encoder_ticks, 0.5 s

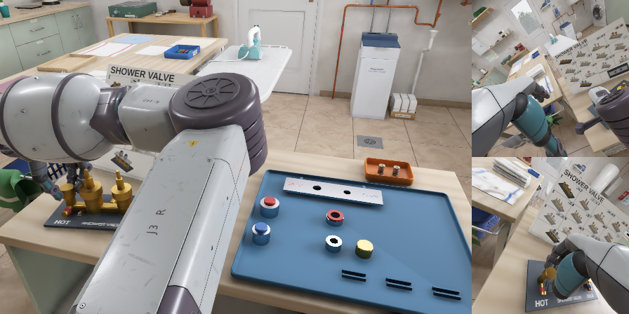R joints 139 6 -97 97 67 -95 109, 724 192 71, 0 0 -100, 95 -33 0, 21, tips 21 37 152, 35 78 154, 9 78 154. L joints 133 67 -57 113 81 -98 42, 674 348 315, 0 0 -100, -100 0 0, 119, tips 21 14 152, 30 -130 154, 6 -130 154. Torso joints 273. Camera 165 -341 547, 84 19 -51, 22 -98 -1
3634,2119,939,3156,2811,966,3291,21,21,37,152,35,78,154,9,78,154,3557,2807,1395,3336,2966,933,2531,119,21,14,152,30,-130,154,6,-130,154,273

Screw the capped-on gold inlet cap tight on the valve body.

3634,2135,940,3172,2796,1007,3230,24,21,36,152,35,81,154,8,80,154,3556,2807,1395,3336,2965,933,2531,119,21,14,152,30,-130,154,6,-130,154,274
